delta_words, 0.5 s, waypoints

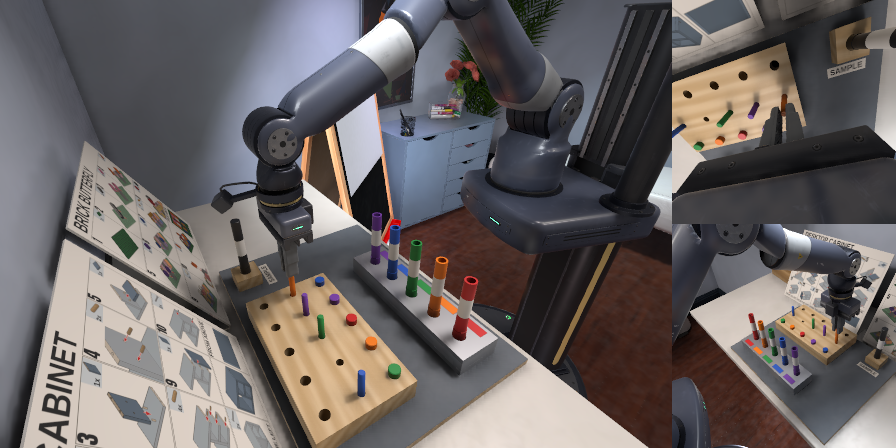R -90 358 454, 0 100 0, -50 0 86, 9. Base. Camera 471, -2 52 85, 100 3 0

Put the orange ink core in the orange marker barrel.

R right 52 up 66 near 11 tipaway 0 close 9 B500500500
